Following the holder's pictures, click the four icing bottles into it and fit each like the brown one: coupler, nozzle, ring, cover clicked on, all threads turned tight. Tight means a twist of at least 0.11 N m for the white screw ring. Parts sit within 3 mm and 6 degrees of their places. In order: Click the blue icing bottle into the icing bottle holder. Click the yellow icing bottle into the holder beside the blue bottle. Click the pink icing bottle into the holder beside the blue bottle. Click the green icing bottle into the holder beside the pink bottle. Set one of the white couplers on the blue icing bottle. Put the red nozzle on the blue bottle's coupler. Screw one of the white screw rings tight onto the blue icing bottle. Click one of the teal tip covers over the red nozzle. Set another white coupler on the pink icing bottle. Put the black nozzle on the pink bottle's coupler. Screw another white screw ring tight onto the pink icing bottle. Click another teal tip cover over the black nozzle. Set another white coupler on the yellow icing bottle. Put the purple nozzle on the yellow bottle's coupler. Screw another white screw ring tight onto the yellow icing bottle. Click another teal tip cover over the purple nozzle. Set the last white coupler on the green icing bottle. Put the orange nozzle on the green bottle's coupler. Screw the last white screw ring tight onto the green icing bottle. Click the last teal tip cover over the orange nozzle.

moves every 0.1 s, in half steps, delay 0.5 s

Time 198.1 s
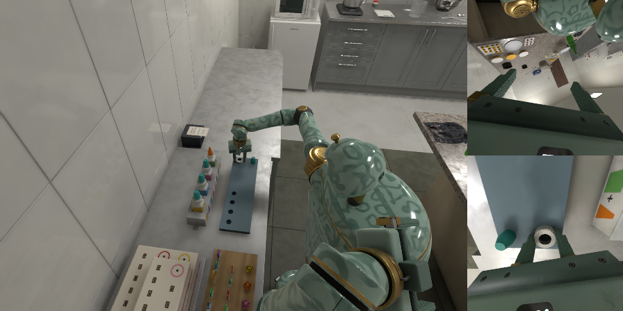C545 R509756497499600500401499489038e580686499 L574609293580548535496446584110e523653286

R444420480499484499500
R439424478500484500500
R432428477501482501500e424476485
R428434475501482501500
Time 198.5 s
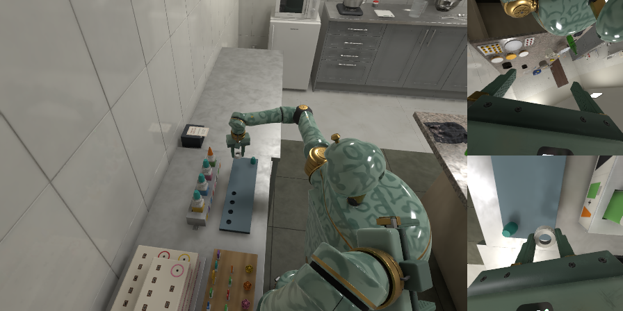C545 R506743496499600500402499481038e578684499 L574609293580548535496446584110e523653286

R424452474500482500500e418466471 Le501500501
R422472473500484500500
R442496481501486501500
R470518490501488501500
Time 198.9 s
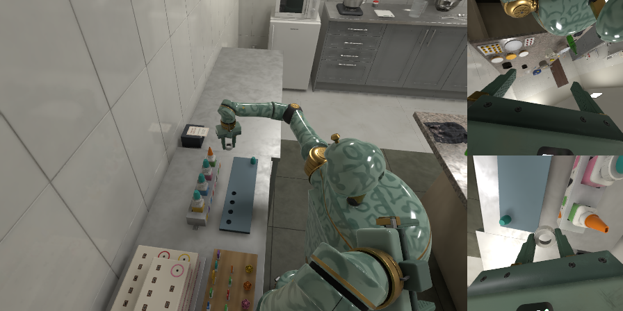C545 R493723492499600499405499467038e561680497 L574609293580548535496446584110e523653286

R490516496
hold
hold
hold
